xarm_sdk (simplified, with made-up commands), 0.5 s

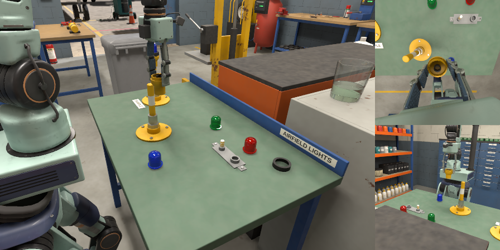R 389 121 1078, 1 0 -100, 25 -97 0, 56. Base. Camera 108 -612 1335, 41 77 -49, 88 -47 0
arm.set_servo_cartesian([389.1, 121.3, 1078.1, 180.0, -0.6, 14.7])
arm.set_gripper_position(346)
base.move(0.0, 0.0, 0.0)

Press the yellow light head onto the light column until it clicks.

arm.set_servo_cartesian([397.3, 222.3, 1108.5, 180.1, -0.8, 29.5])
arm.set_gripper_position(290)
base.move(0.0, 0.1, 0.0)
